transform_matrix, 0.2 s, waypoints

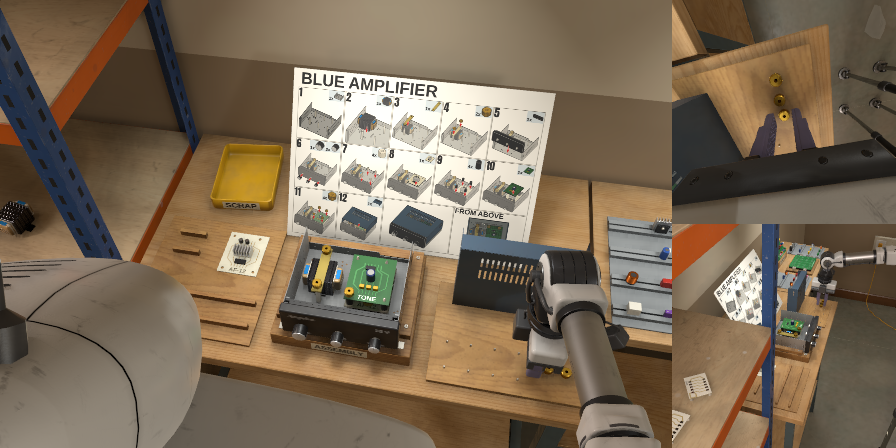R 603 -339 34, 1 0 -100, -100 0 -1, 23. Base. Camera 75 -190 961, 61 17 -77, 21 -98 -4
matrix: 0.000 -1.000 0.006 0.603 -1.000 0.000 0.001 -0.339 -0.001 -0.006 -1.000 0.034; gripper: 0.023
base: 0.000 0.000 0.000

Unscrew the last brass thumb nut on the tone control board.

matrix: -0.009 -1.000 0.006 0.602 -1.000 0.009 0.000 -0.337 -0.001 -0.006 -1.000 0.063
